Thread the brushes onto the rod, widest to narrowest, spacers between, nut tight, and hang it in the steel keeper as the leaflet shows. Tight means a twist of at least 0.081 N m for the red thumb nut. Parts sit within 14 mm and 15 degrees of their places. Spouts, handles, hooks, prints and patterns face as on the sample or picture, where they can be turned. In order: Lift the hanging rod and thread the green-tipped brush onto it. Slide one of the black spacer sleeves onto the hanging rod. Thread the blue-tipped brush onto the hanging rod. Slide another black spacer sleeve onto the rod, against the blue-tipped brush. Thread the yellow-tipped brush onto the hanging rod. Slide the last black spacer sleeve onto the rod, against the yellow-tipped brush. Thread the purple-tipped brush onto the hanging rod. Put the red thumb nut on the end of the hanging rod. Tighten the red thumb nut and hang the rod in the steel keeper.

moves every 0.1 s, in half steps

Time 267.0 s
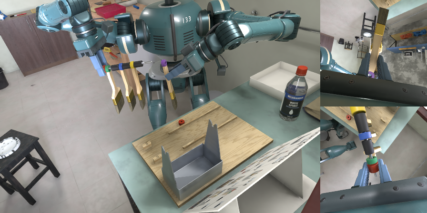C538 R441585411513599496483499401023e385549466 L494590404419557517475492403019e596574440

L481474485517480506500
L488482490512486503500
L494490494506492502500
L498496499
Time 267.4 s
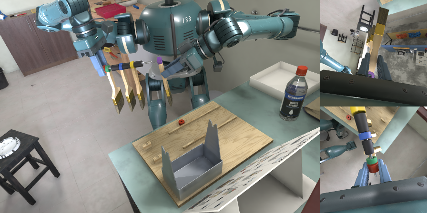C538 R441585411513599496483499401023e385549466 L492586402416553513484500401019e595573440

hold
hold
L489502502502500501500
L481504504
L478506505
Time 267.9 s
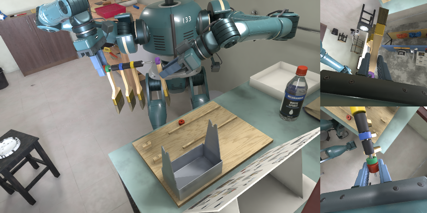C538 R441585411513599496483499401023e385549466 L490587402416553513484500401019e594573439

L481504504
L479504503
L473502504
L465504506
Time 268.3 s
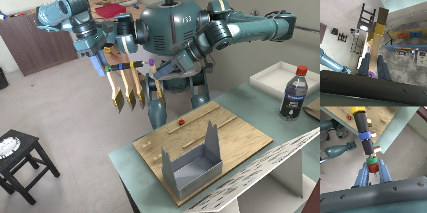C538 R441585411513599496483499401023e385549466 L484587403416553514484500401019e590573438

L462504507
L466504505
L473502504
L486500503501500503500
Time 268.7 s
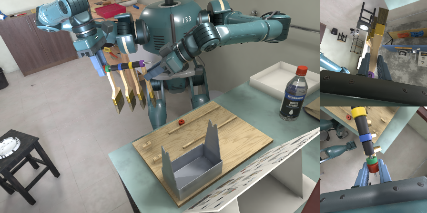C538 R441585411513599496483499401023e385549466 L477588404416553514484500401019e586573436

hold
hold
hold
hold
